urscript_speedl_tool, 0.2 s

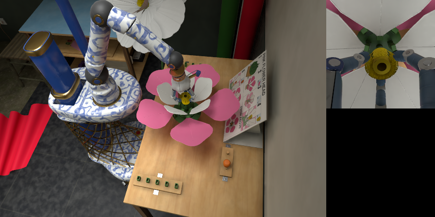R 4 971 727, 14 99 -1, -13 0 -99, 45, tips 0 -29 146, 29 17 146, -24 15 146. Base. Camera 1933, -9 82 56, 99 11 0

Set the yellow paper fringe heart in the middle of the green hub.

speedl(in_tool([-0.002, 0.000, 0.019, 0.00, 0.00, 0.00]), a=5)
rq_move(201)
set_thumb([0.000, 0.000, 0.000])
set_index([0.000, 0.000, 0.000])
set_middle([0.000, 0.000, 0.000])
set_base([0.000, 0.000, 0.00])
